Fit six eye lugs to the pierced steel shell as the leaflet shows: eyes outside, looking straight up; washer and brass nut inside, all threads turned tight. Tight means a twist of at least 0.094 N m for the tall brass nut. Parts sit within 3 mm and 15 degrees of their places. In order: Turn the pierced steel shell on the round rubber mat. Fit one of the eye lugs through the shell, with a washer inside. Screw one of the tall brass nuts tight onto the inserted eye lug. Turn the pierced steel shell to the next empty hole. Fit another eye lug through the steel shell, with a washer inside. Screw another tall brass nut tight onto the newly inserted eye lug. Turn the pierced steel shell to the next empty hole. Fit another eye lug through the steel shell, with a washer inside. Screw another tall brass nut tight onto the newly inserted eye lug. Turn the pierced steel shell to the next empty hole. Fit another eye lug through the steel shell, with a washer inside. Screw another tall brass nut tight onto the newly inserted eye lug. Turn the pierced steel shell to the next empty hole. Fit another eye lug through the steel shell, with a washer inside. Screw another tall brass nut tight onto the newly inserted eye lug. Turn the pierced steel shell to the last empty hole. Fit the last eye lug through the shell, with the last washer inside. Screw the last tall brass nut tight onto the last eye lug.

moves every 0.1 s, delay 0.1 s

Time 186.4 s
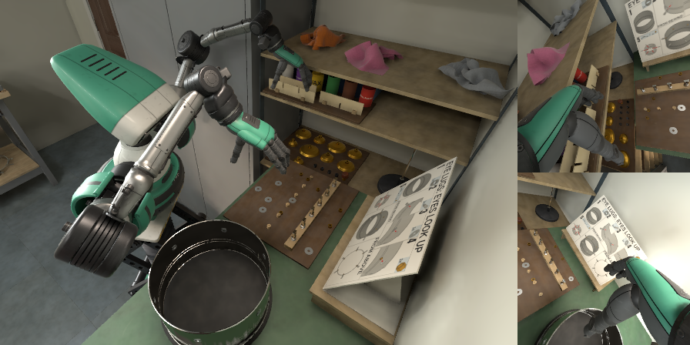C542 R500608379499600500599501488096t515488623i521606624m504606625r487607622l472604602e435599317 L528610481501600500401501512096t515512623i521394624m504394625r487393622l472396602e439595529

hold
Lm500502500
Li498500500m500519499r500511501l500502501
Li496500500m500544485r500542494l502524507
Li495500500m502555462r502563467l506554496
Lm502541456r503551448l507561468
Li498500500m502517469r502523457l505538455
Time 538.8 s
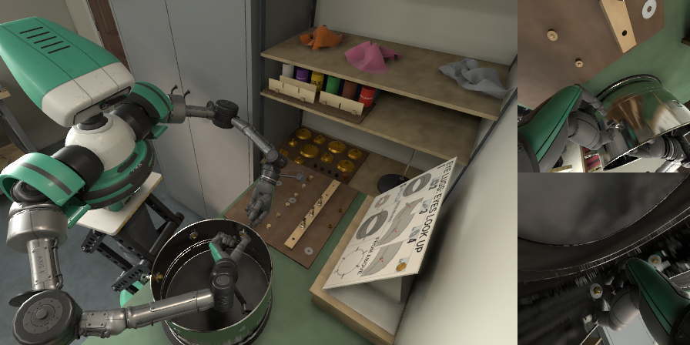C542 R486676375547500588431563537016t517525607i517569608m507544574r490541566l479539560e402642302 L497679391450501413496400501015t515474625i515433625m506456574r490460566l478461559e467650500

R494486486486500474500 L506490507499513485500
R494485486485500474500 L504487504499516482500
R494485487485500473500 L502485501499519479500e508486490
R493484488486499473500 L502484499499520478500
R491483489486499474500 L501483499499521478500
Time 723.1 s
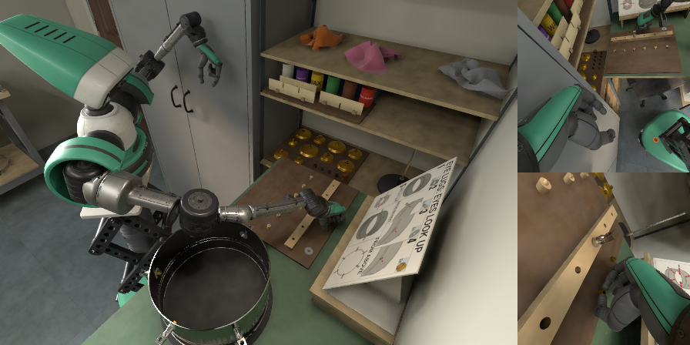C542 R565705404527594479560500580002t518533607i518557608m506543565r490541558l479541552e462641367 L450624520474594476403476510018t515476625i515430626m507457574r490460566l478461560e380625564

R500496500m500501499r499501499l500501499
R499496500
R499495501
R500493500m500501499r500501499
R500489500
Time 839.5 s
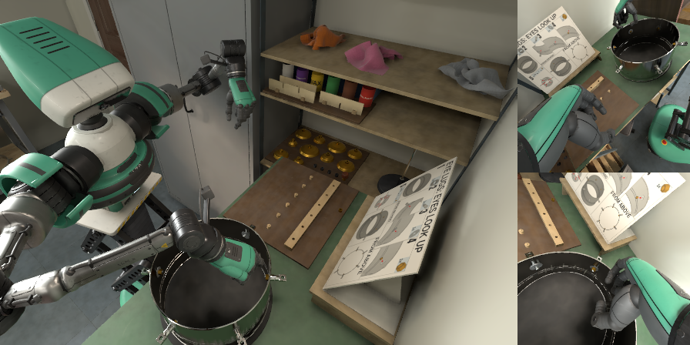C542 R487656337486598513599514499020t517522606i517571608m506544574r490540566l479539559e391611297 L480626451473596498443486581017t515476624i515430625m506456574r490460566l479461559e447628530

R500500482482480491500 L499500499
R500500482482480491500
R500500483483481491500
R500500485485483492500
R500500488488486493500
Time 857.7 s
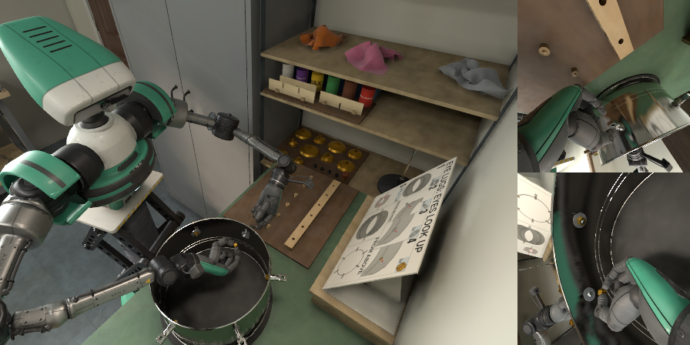C542 R483680370553500585550581469002t517534606i518557608m506545562r490542556l478542551e377633295 L501681391447490416506400508017t515476624i515430625m506456574r490460566l479461559e467660493

R500503506500501500500
R500501503
hold
hold
L500500500
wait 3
R499500500
hold
hold
R500499500
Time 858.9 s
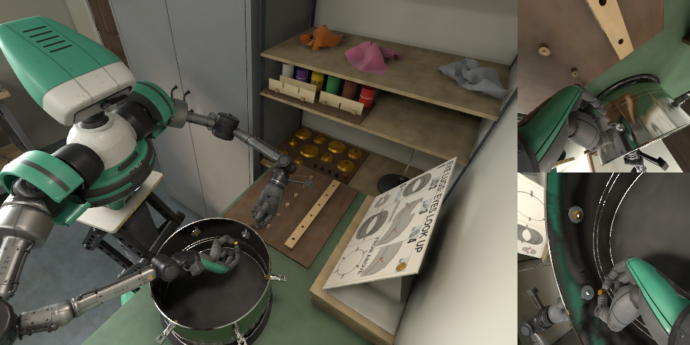C542 R483681372554500584549581469002t517534606i518557608m506545562r490542556l478542551e377637296 L501681391447490416505400508017t515476624i515430625m506456574r490460566l479461559e467660493

L499500499499500501500
L497501496497499502500t500496499i501505499m500500499r500500499
L494501493495499502500t500499500i500502500m499500500r499500500
L492500490494498503500t500498500i500502500
L492499490t500494499i500506499m500500498r500499499l500500499
L494500492498499501500t500501500i500499500m500500501r500499500l501500500
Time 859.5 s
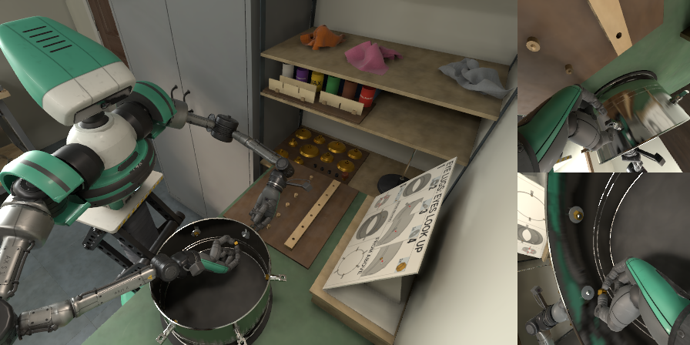C542 R483681372554500584549581469002t517534606i518557608m506545562r490542556l478542551e377637296 L499681388448484416508401514015t515474624i515432625m506457574r490460566l478461559e466662493

L497499495t500497499i500504499m501500500
Lt500502501i500498501m500500501r500500501l500500501
Lt500498500i500503500l500501500
Lt501493499i501507499m500500497r500500497l500500498
Lt500501500i500499500m500500501r500501500l501500500
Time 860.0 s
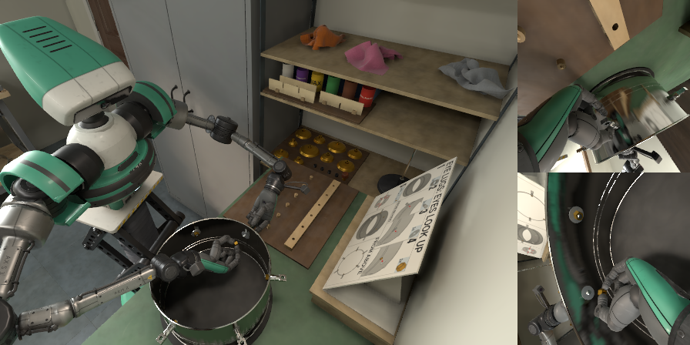C542 R483681372554500584549581469002t517534606i518557608m506545562r490542556l478542551e377637296 L498681386449482416509402516011t515472624i516435625m506457574r490460566l479461560e465663492

Lt500498501i500502501r500500501l500500501
Lt499500501i499501501l500500501
Li500504500
Lt499496500i500506500
Lt500496500
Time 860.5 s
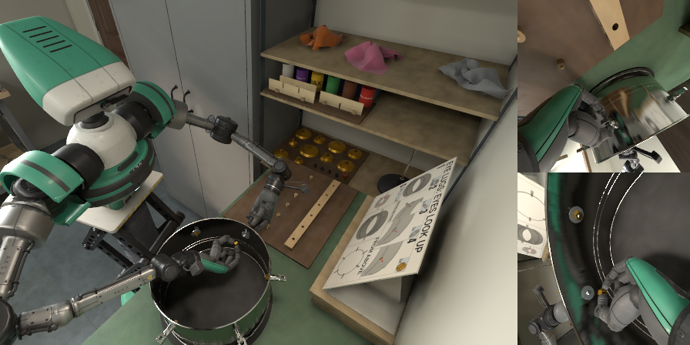C542 R483681372554500584549581469002t517534606i518557608m506545562r490542556l478542551e377637296 L498681386449482416509402516005t515468624i515439625m506457575r490460566l479461560e465663492

Lt500496500i501505500
Lt500496500i501506500
Lt500496500i501506499
Lt500498499i500504498
Lt501493498i501507497m500500498r500500498l500500499
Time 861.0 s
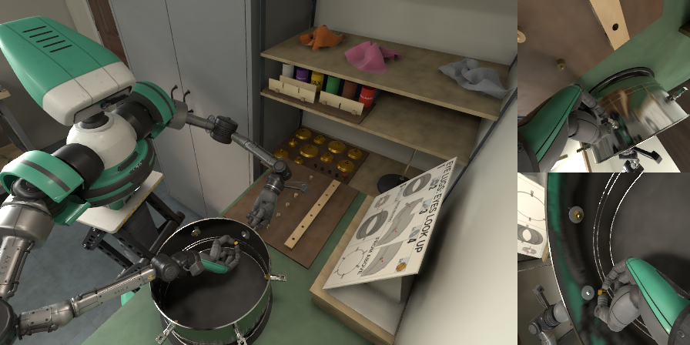C542 R483681372554500584549581469002t517534606i518557608m506545562r490542556l478542551e377637296 L498681386449482416509402516000t515464625i516445626m506457575r490460566l479461560e465663492

Lt502488496i502510496m500500497r500500497l501500497
Lt502488496i502511496m500500497r500500497
Lt501488496i502513496m500500497r500500497l501499497
Li502513495m500500497r500500497
Lt501488496m500500497r500500497l500500498
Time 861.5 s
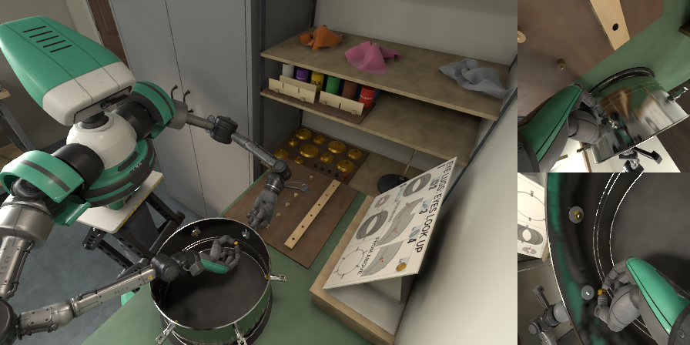C542 R483681372554500584549581469002t517534606i518557608m506545562r490542556l478542551e377637296 L498681386449482416509402516000t515462624i517447625m506457571r490460563l479461556e465663492

Lm500500497r500500497l500500498
hold
L500498500500500496500t502487495m500500497r500499497l500499498
L500496499501500488500
L500494499502500483500m500500497l500499498
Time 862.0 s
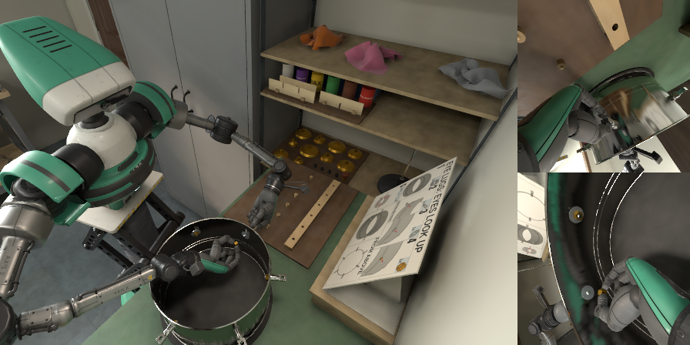C542 R483681372554500584549581469002t517534606i518557608m506545562r490542556l478542551e377637296 L498681386449483416507402516000t515462624i517447625m506457567r490460559l479460553e465663493

L499492499502500481500r500499498
L499494499502500484500
Li502513495m500499498r499499499l500499499
Lr499498499
Lt503487496m500499499
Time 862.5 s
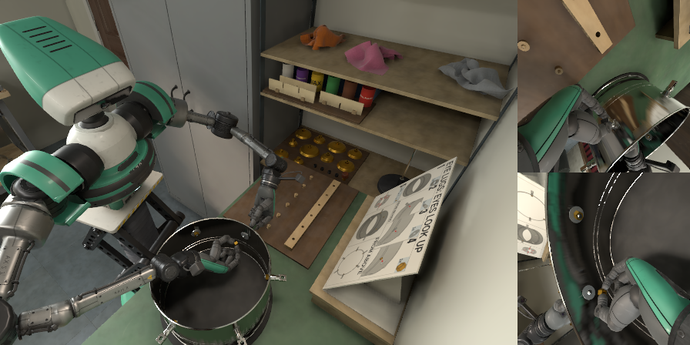C542 R483681372554500584549581469002t517534606i518557608m506545562r490542556l478542551e377637296 L498679385446500416481403512000t515462624i516447625m506456564r490458556l478459551e466660496

hold
R501498500
R504494501e502503501
R507492501
R508491501 L500499500
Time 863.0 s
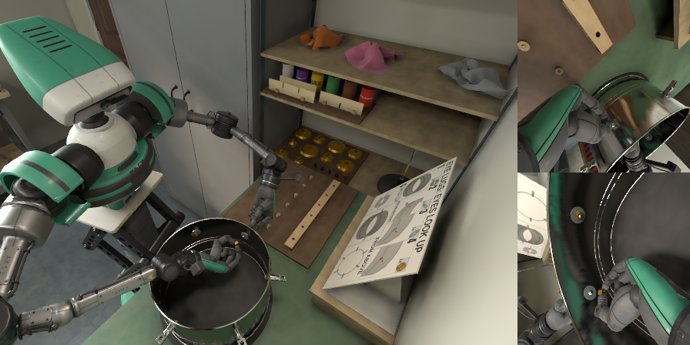C542 R484680373554500584549581469002t517534606i518557608m506545562r490542556l478542551e378637296 L498679385446500416481403512000t515462624i516447625m506455563r490457556l478458551e466660496

R507493502
R504498504e502507501
R502502504
R502503503
R502501503
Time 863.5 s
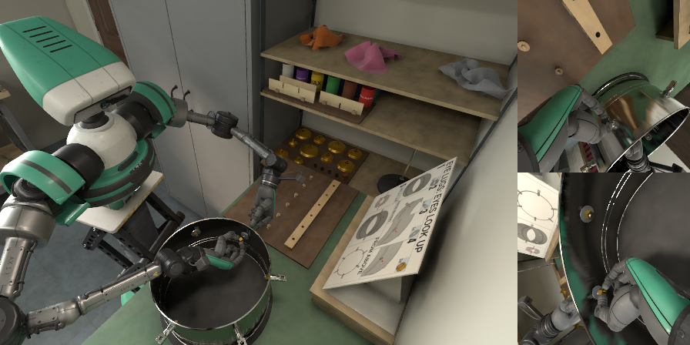C542 R487679374554500584549581469002t517534606i518557608m506545562r490542556l478542551e380639297 L498679385446500416481403512000t515462624i516447625m506455563r490457556l478458551e466660496

R501502503e500509502
R501502503
R501502503
R501501502
R501500502e500508502
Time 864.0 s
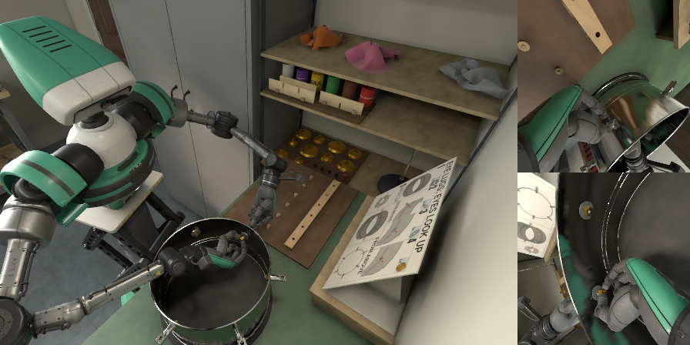C542 R488680375554500584549581469002t517534606i518557608m506545562r490542556l478542551e381642297 L498679385446500416481403512000t515462624i516447625m506455563r490457556l478458551e466660496

hold
hold
hold
R500499500
hold
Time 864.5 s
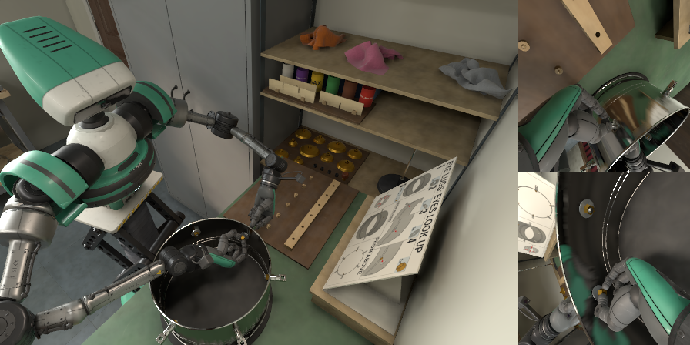C542 R488680376554500584549581469002t517534606i518557608m506545562r490542556l478542551e381644298 L498679385446500416481403512000t515462624i516447625m506455563r490457556l478458551e466660496

L499499501504500506500
R501500501 L499500501512501518500
L499500500518501527500
R502500501 L500499499520500530500
Re500504501 L500499500520500530500
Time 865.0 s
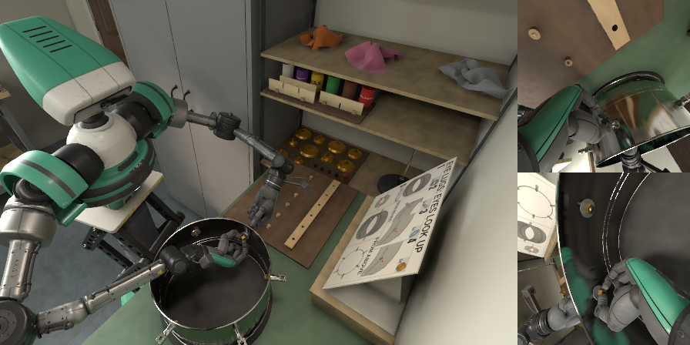C542 R488680376554500584549581469002t517534606i518557608m506545562r490542556l478542551e381644298 L498679386446500416509401495000t515462624i516447625m506455563r490457556l478458551e469658491

L499499500520501530500
L499498500516501524500
L499498500508500512500
L499499500502500503500
hold
